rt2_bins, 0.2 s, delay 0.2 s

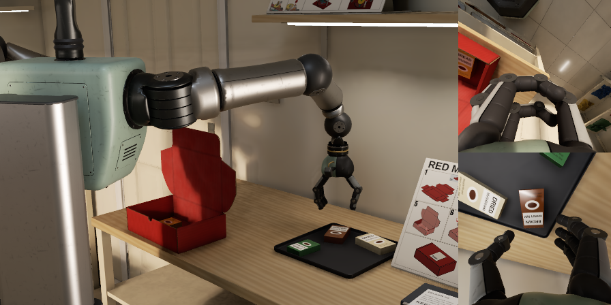R 584 -509 104, 0 -1 -100, 6 100 -1, 70, tips 0 -45 145, 23 43 146, 0 43 146, -23 43 146. L 465 234 152, 0 1 -100, 1 100 1, 27, tips 0 -1 135, 23 20 91, 0 -46 146, -23 24 93. Base. Camera -1131 -804 685, 91 33 -24, 34 -94 -3

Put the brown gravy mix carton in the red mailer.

0 125 128 121 128 128 126 111 128 127 128 128 129 128 128 129 128 128 129 128 128 128 128 128 128 128 201 128 128 128 128 128 128 128 128 128 128 128 128 128 128 128
